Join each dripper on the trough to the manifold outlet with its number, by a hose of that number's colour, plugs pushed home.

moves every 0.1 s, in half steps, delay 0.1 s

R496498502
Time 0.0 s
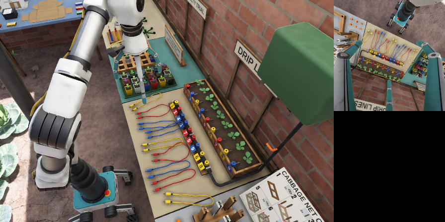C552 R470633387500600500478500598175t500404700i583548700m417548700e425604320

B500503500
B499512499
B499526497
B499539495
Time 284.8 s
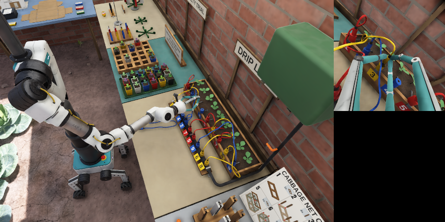C552 R544752472575520563566488426007t500486699i505506698m495507697e411729380

hold
R498506502t500515495i485488492m509489495
Rt500517494i482486491m511487494
R498504500t500519493i480485489m513486492
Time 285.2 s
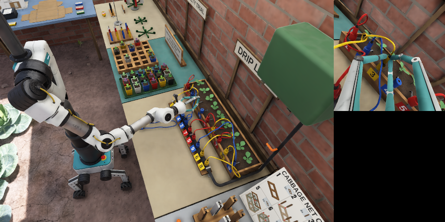C552 R544753472575519563566487426007t500486699i506506698m495507697e411729381

Rt500520493i479484489m514485492
Ri479484488
R498504500t500523491i475482486m518483490
R498508500t500526490i472481484m521481488
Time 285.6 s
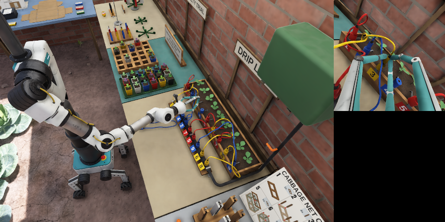C552 R544753472575519563566487426007t500486699i506506698m496507697e411729381

R498514498t500526489i471480483m521481487
R498524496m521480487
R497532494
R499540492
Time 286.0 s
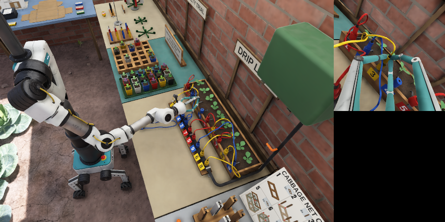C552 R544754472575519564566487426007t500487698i506506698m497507696e411729381

R499542490t500527489i471481483m523482486
R499544488
R501544486
R502542484
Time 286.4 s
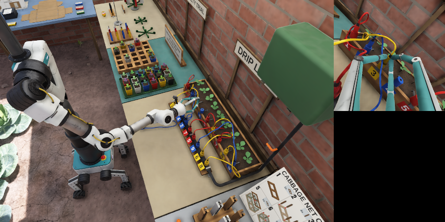C552 R544755471575517564566487426007t500487698i508506698m499507696e411729382

R502542484
hold
hold
hold
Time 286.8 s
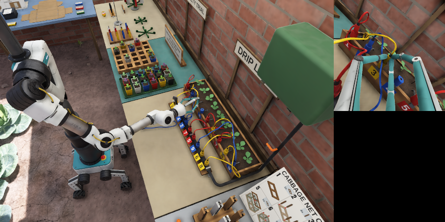C552 R544756471575517564566487426008t500487698i509506698m501507695e411729382

R501528490
R499518494t500526490i468481483m518483488
R498506498t500518493i477486489m510488493
R496498500t500502498i496497497m493498500
R496498500t500491501i510505501m481505504
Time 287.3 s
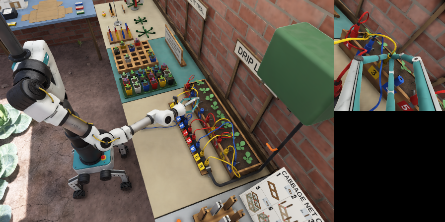C552 R544755471575518564566487426008t500486698i509506698m500507695e411729381

R496498500496502502500t500490501i512506501m479506504
Rt500491502i511506501m484505503
Rt500497501i504502501m495501501
hold
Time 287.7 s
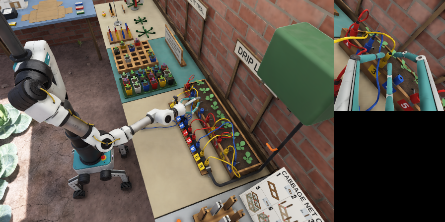C552 R544756471575520563566487426037t500475699i522513699m478512699e410730381

Rt500501500i499499500m502499500
hold
Rm501500500
Ri499500500
R498498502
R498496504498500500500t500502499i497499499m503499499
R499492506496500500500t500509498i490494497m511494497
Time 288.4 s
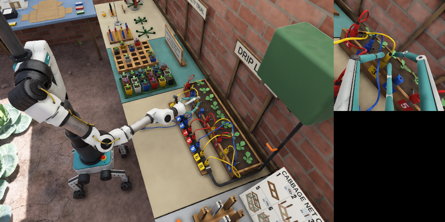C552 R544756471575520563566487426034t500477699i520512700m480512700e410730381

R499488508494500503500t500501500i499499500m501499500
R501484510494502503500t500505499i493496498m506496498
R501486508494502503500t500497501i503502501m496502501
Rt500498501i503502501m497502501
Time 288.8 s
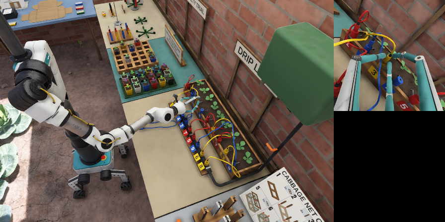C552 R544754472575523562565486426019t500483698i513508698m487508698e411729381

hold
hold
hold
Rt500502500i499499500m501499500
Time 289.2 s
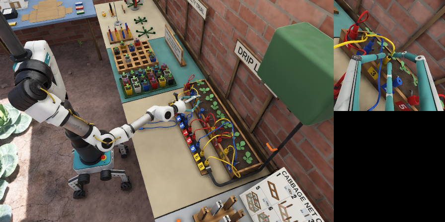C552 R544754472575524561565485426027t500480699i517510699m483510699e412729381

Rt500504500i497498500m503498500
Rt500504500
Rt500504500i497498500m503498500
Rt500505500i497498500m503498500
Rt500499500i497498500m503498500
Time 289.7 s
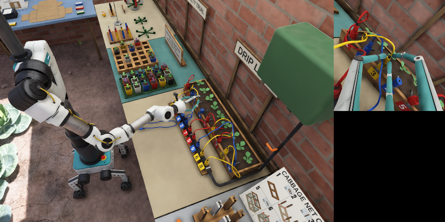C552 R544754472575524561565485426018t500485700i513508699m486508699e412729381

Ri497498500m499500500
Rt500499500i496498500
Ri497498500
Ri496498500
Rt500505498i496497498m505497498
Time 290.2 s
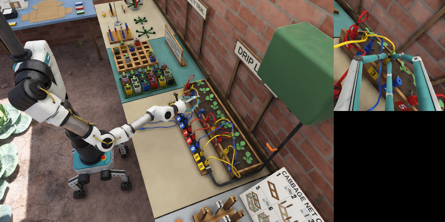C552 R544754472575524561565485426017t500483700i510506699m485508699e412729381

Rt500513496i487492494m515492495
Rt500513496i487492494m514492495
Rt500513496i486490494m513491495
Rt500515495i485489493m513490494
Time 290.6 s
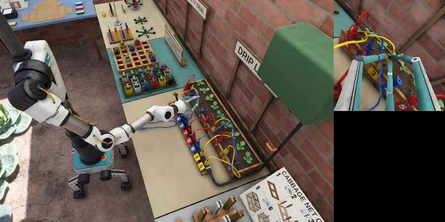C552 R544754472575524561565485426009t500486699i506505698m493507698e412729381

Ri485489493m513489494
Ri485489493
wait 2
R498500502500500504500t500519493i480486490m517487492
R500502502501500506500t500520492i479486489m518486491
R502506500501500508500t500522492i477485488m519485490
R502514498501500508500t500524491i474483486m522483488
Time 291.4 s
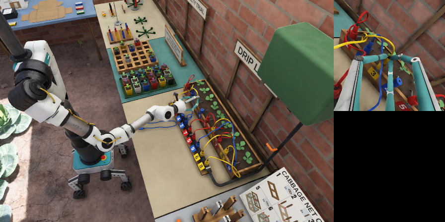C552 R544754472575525561565486426007t500486698i505505698m495507697e413728380

R502522496t500527489i471481483m524481486
R499532494501500506500m524481486
R499538492i470481483
R499544490
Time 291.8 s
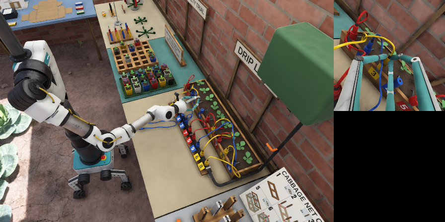C552 R545754472574525562566489426007t500486698i506505698m498507696e414727380

R499546486
R500546484
R500544482
hold
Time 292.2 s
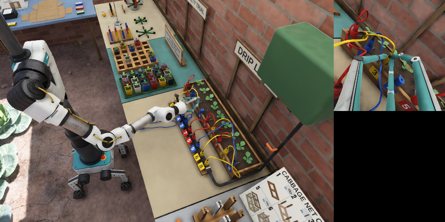C552 R545756472574525563566490426007t500486699i508504698m500507696e414727380

R498536482
hold
R498536484
hold
hold
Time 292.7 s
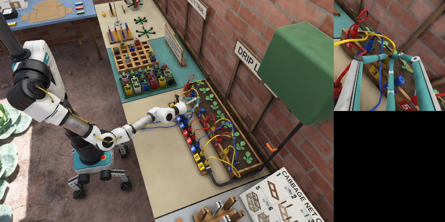C552 R545756472574524563567490426008t500485699i509504699m501507696e414727380

R499526488
R497516494m519483488
R498506498t500519493i477488489m511488493
R498500502t500503498i496499497m494498500
R498498502t500492501i510506501m482505504
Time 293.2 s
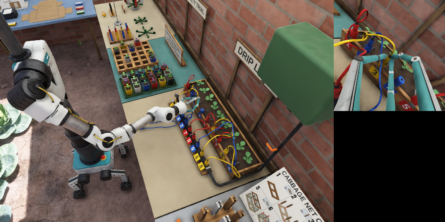C552 R545756472574526562566490426008t500485699i508504698m500507696e414727380

Rt500491501i513508501m480505504
Rt500492501i513508502m483505503
Rt500497500i505503500m494501500
Ri499500500m500500499
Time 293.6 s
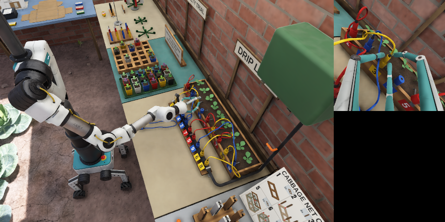C552 R545756472574527562566490426037t500476699i522513700m478512700e414727380

Rt500501500i498499500m502499500
Rm501500500
hold
hold
hold
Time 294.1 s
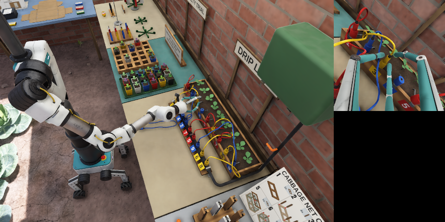C552 R545756472574527562566490426034t500477699i520512700m480512699e414727380

R490494497
R481490488e493500473
R463484474498500502500
R448476459497502506500
R435466450494506517500
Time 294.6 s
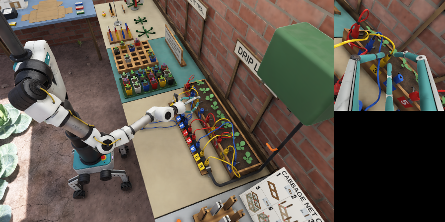C552 R541755469574529561566490425034t500477699i520512700m480512699e412727374

R426458443491510527500
R422450442488514535500
R417448440484516542500e510458406
R415446440482516544500e520450418
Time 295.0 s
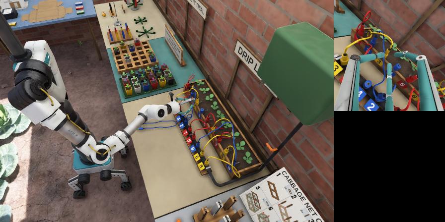C552 R530749459572543555562496422034t500477699i520512700m480512699e410725360

R417446440481518546500e527446429
R417448438481518548500e530446443
R417450440481518548500e534446456
R416458444481518548500
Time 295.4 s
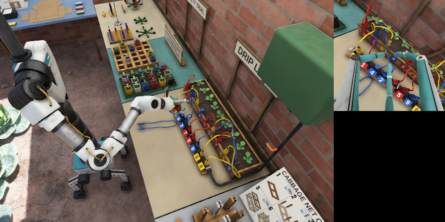C552 R517743449563564543554503416034t500477699i520512700m480512699e414717350

R417468454481516548500
R415488471483518548500
R412510487483518548500
R410528501481518546500
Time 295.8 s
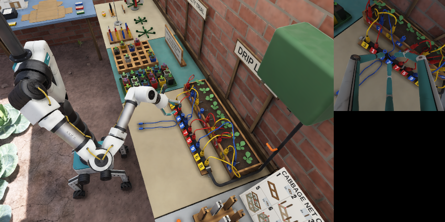C552 R503741442549582531545507411034t500477699i520512700m480512699e418713350

R407540512481518546500e525500544
R407546516481518546500
R407550518483518548500
R407552518483518548500
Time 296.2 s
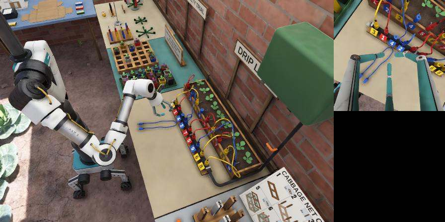C552 R488749442530594519534508406034t500477699i520512700m480512699e421713357

R409552517483518548500
R409554517483516546500
R409556515481516546500e510506541
R409556515483518546500e519490526
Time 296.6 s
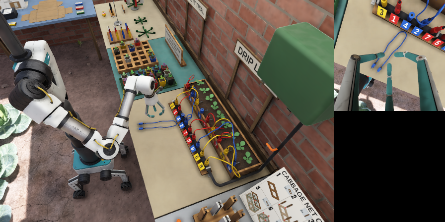C552 R471759444504600507522506403034t500477699i520512700m480512699e422716365

R411558515483518546500e528476513
R419560512484516542500e531470505
R427562512486514538500e521480506
R445564508489512527500e507494505
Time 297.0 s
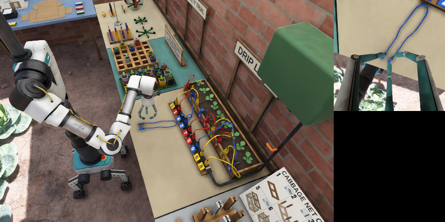C552 R459767445484599499514502401034t500477699i520512700m480512699e426713367

R460564504494508519500
R476554502
R486542501
hold
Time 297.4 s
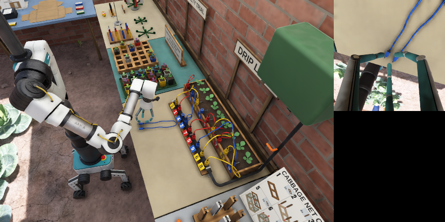C552 R453776445476597497511500401034t500477699i520512700m480512699e425714368

R496512502
hold
hold
hold
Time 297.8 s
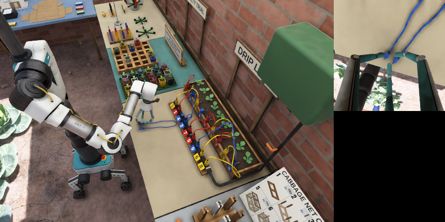C552 R453778446476597498511500401034t500477699i520512700m480512699e424715368

hold
R496504500
R496512500
R492526501
R492536501
R490538501
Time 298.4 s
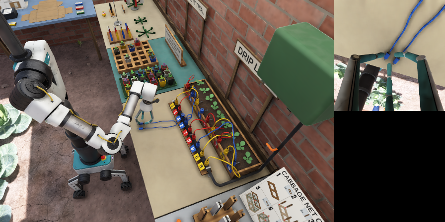C552 R453780445476597497511500401034t500477699i520512700m480512699e423716368

R490536501
R492528501
R492520501
R494512501
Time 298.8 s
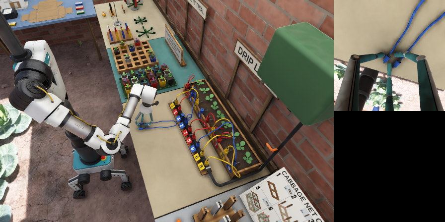C552 R452786445476597498511500401033t500477699i519512699m480512699e422717369

hold
Rt500505500i499498501m504498500
hold
Rt500505500m504498500
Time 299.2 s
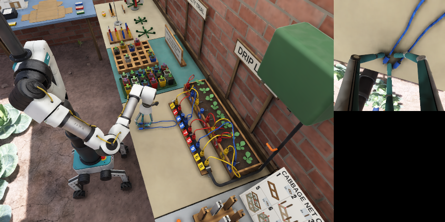C552 R452786445477597498511500401028t500480699i517511698m482511699e422718368

Rt500505500i500499502m504498500
Rt500505500i500499502m504498500
Rt500505500i500499502m504497500
Rt500499500i500499502m499500500
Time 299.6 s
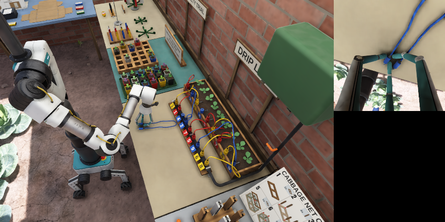C552 R452786445477597498511500401018t500485700i513508697m486509700e422718368

Ri500499502
Ri500499502
Ri500499502
Ri500499502
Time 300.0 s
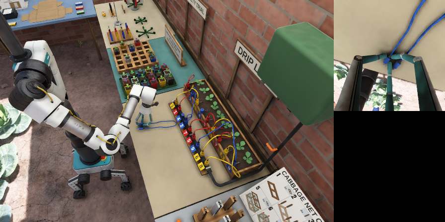C552 R452786445477597498511500401018t500484700i510507698m485509700e422718368

Rt500508498i496496499m509494497
Rt500516494i487491494m519489492
Rt500522492i480487490m524486490
Rt500521492i481486490m516487492
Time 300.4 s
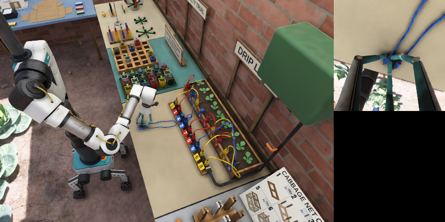C552 R452787446476597498511500401008t500486698i506506697m495508696e421718368

Rt500519493i483485491m510486495
R496502500498500500500
Ri483484491m509486495
Rt500520493i482487491m517486492
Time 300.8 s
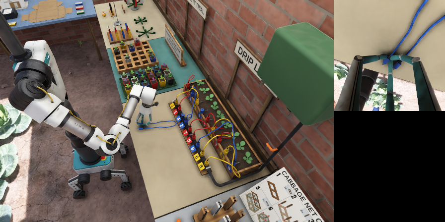C552 R452787446476597498511500401007t500486698i505506697m494507697e422718369

hold
hold
R496494498
R498484498
R502466500500498496500
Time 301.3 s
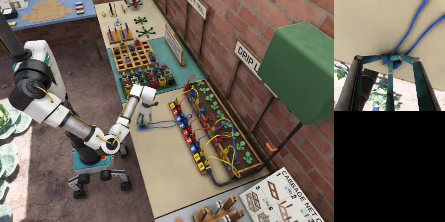C552 R451786445476597497511500401007t500486698i505506697m495507697e421718368

R510450501503496492500t500514496i489491495m509490496
R521442504506494481500
R534446502509490473500
R547450503512488463500t500515495m510490495e504480459
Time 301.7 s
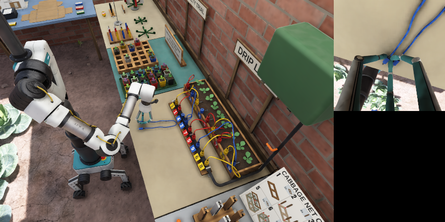C552 R455779446484599499513501401008t500486699i505506697m495507697e423716366

R555456504516484458500
R557458504517484454500
R559462504517482452500
R561462504517484452500
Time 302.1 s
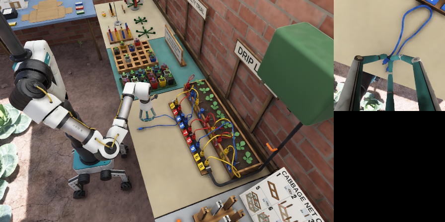C552 R465773446506600507522506403008t500486699i505506697m495507697e422713359

R561462504517482452500
R561464504517484452500
R561466504519482452500e474494444
R561466504519482450500e472494445
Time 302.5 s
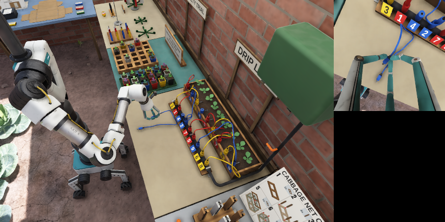C552 R476767448529594518533508406008t500486699i505506697m495507697e419713352

R562464502519482450500
R562466502517484450500
R562466502517484452500
R563468504517484452500
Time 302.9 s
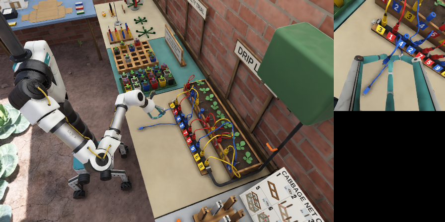C552 R488762449550581530543507410008t500486699i505506697m495507697e415713345

R563468504519482452500
R565470503519482450500e460508466
R563474506519482450500t500516494i488490494m511489494e459514474
R563482508517484450500t500515495i489490495m510490495e459524488
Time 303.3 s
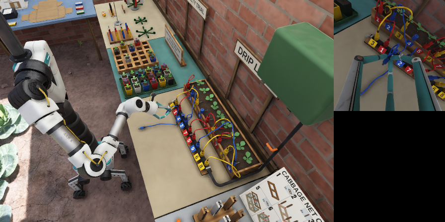C552 R499756450565563543552504415008t500486699i505506697m495507697e409714340

R562490514517484450500t500517494i486489493m512489494e452542505
R560498518517482450500t500515495i489490494m510490495e437566531
R558504520517482452500t500517494i486489493m512489494e427584554
R554514517516484456500t500515495i489490495m510490495e423588572
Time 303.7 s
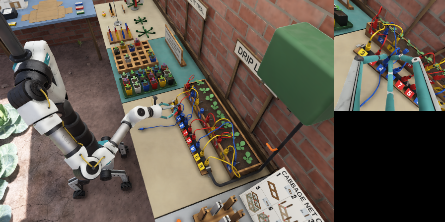C552 R510753453574540554560497420008t500486699i505506697m495507697e401722343

R543526512514488462500t500517494i486489493m512489494e426584584
R531542507509492473500t500515495i489490495m510490495e436572583
R519554504e448558576
R514552501
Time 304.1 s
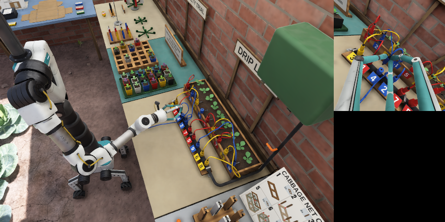C552 R516757455576525560564492423008t500486699i505506697m495507697e392733354

R516542498502500496500
R518526496
R518514496
R512504497
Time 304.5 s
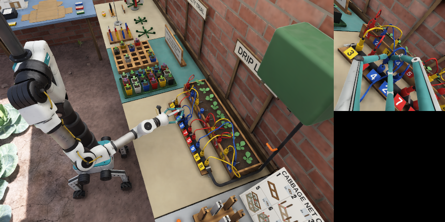C552 R519763455576523561564491423008t500486699i505506698m495507697e389737361

hold
hold
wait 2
R498502500t500518493i484488492m514488493
R498506500498498498500t500519493i483487491m515487492
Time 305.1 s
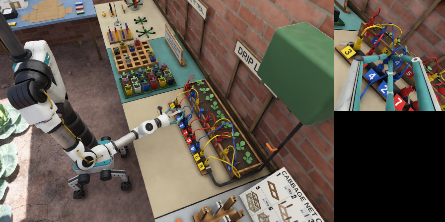C552 R520763454576523560563491423008t500486699i505506697m495507697e390736361

R498514500
R498518500t500519493
R498524500
R498526498
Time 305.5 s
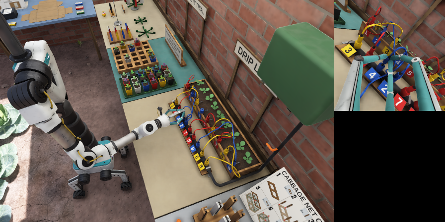C552 R520766454576523561564490424007t500486699i505506697m495507697e389737363

R498530496
R497536494t500522492i479485489m517486491
R497540492t500525490i476483487m520484489
R499540490t500527489i472481484m522482488
